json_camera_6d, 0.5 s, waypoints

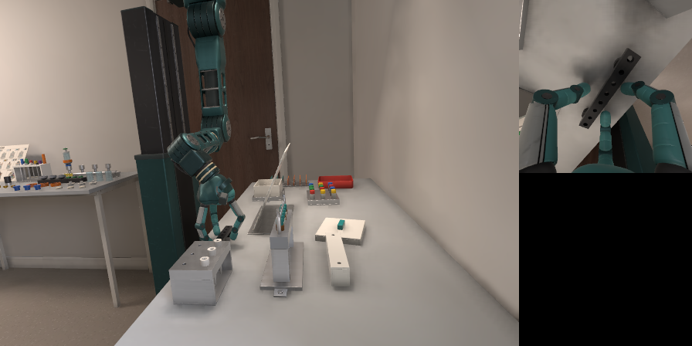R -105 163 765, 7 98 18, -98 4 17, 54, tips 0 -35 152, 31 18 153, -31 18 152. Base. Camera 317, -7 -98 -18
{"arm": {"position": [-0.105, 0.163, 0.765], "rotation": [-0.163, 0.188, -0.969, -0.984, 0.042, 0.174], "gripper": 0.054, "thumb": [0.000, -0.035, 0.152], "index": [0.031, 0.018, 0.153], "middle": [-0.031, 0.018, 0.152]}, "base": [0.000, 0.000, 0.000]}

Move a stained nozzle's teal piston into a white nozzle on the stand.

{"arm": {"position": [-0.097, 0.116, 0.746], "rotation": [-0.163, 0.187, -0.969, -0.984, 0.042, 0.174], "gripper": 0.033, "thumb": [0.000, -0.029, 0.151], "index": [0.022, 0.013, 0.150], "middle": [-0.022, 0.013, 0.150]}, "base": [0.000, 0.000, 0.000]}
